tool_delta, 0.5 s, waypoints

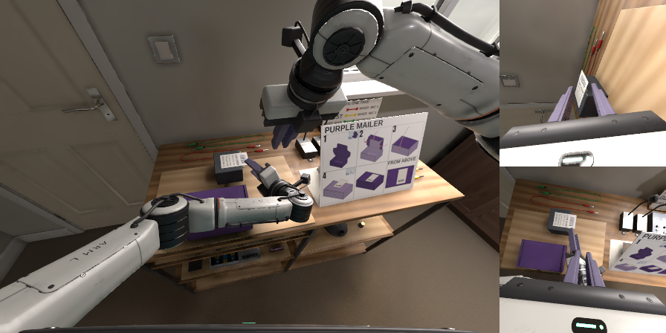R 75 261 325, -7 91 41, 98 0 18, 15. L 7 458 427, -45 32 83, 42 90 -12, 44. Base. Head 0 47. Camera 570, 0 73 68, 100 0 0

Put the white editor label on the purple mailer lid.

R500499500500500500500 L508509513504499509500 B500500500 E500500
